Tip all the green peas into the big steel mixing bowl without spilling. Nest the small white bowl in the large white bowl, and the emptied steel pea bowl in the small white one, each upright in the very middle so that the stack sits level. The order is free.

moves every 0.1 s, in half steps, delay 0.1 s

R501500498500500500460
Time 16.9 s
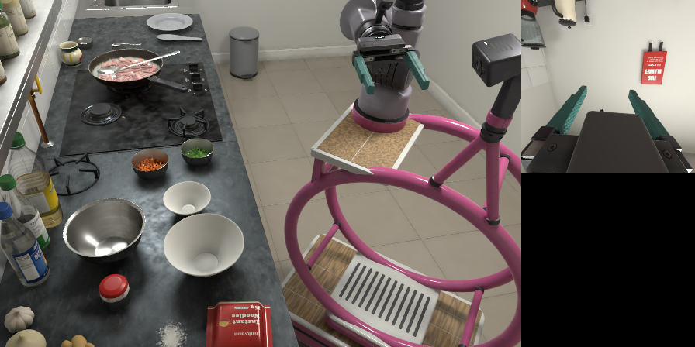C541 R563588410505507400599488504080e604536546

R491510506502500501460
R475526517503500502460
R458546527510502507500
R445564536519502511500
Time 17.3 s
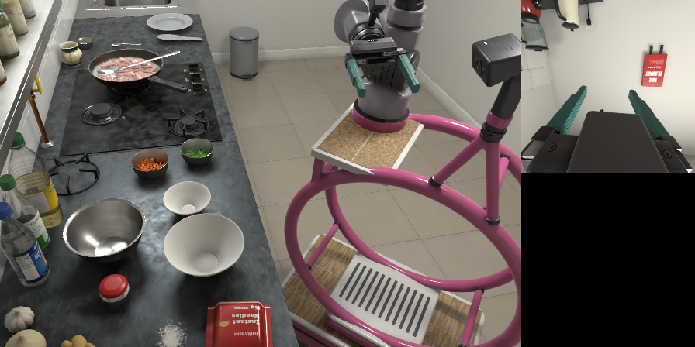C541 R558592413504509401599489503072e604536545

R436570542526504515472
R433574542531504518500
R433574542533504519500
R432572544533504519500
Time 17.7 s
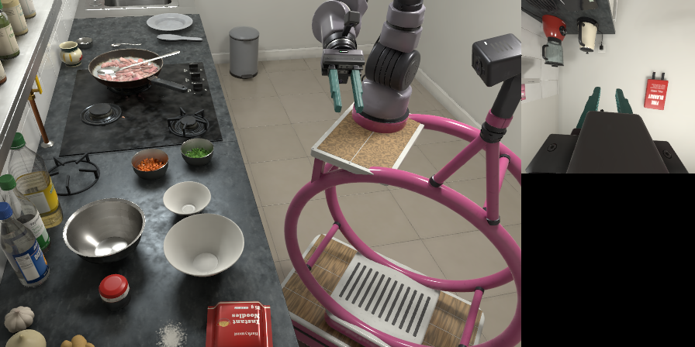C541 R544608422500529404600501500029e601537543

R434572545534504518500
R434574545534506518500
R434574545534506520500
R434572545534504520500
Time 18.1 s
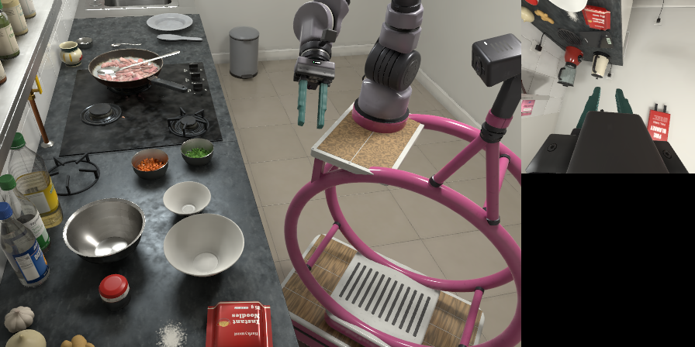C541 R529624432491551414599516498029e596537540

R432570544533504519500
R433570547533506519500
R433570547533506519500
R433570547533504519500
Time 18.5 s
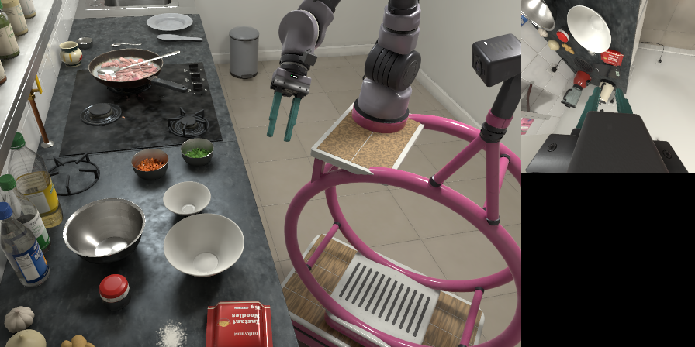C541 R516638440481566427596529501029e590539535

R433568547533504519500e469514460
R435568548533506519500e471516454
R435568548533506519500
R432568548533506519500
